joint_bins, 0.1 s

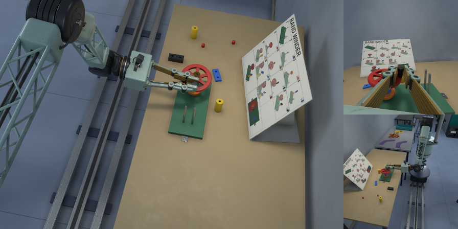R joints -51 70 86 -95 82 -13, 858 497 127, 85 -51 -10, -52 -83 -20, 21. Torso joints 157. Base. Camera 336 -405 1331, 27 53 -80, 93 -37 7

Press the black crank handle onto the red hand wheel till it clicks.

128 129 127 128 128 128 0 128 128 128 128
